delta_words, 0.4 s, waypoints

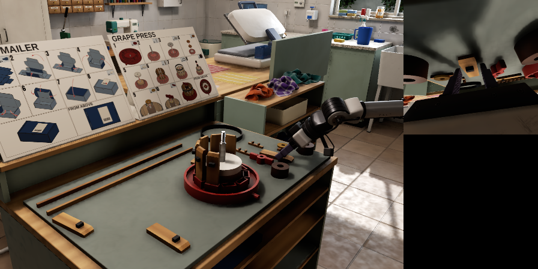R 273 500 1084, -54 77 35, -54 0 -84, 44. Base. Camera 1412, 1 37 93, 100 -2 0

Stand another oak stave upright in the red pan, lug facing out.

R down 1 close 44 B500500500
